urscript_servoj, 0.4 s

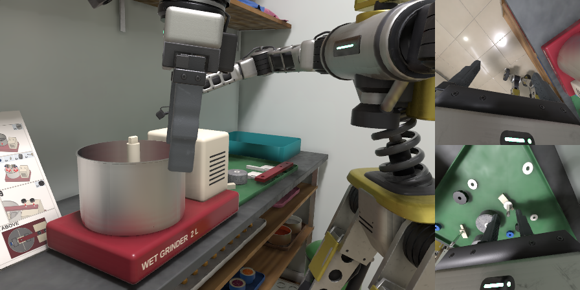R joints 89 70 -110 81 -87 68 -16, 439 -463 90, 0 0 -100, 46 -89 0, 35. L joints 96 69 -82 109 -88 98 45, 421 331 280, 10 1 -100, 10 -100 0, 110. Torso joints 419. Base. Camera 404 670 348, -7 -98 -20, -100 6 3
servoj([1.5471, 1.2152, -1.9261, 1.4141, -1.5137, 1.1950, -0.2846]) # right
rq_move(173) # right
servoj([1.6706, 1.2107, -1.4379, 1.8955, -1.5367, 1.7068, 0.7828]) # left
rq_move(0) # left
set_torso([0.419])
set_base([0.000, 0.000, 0.0000])

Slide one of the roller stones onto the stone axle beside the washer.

servoj([1.5551, 1.3937, -1.9307, 1.7325, -1.6353, 1.1993, -0.3095]) # right
rq_move(81) # right
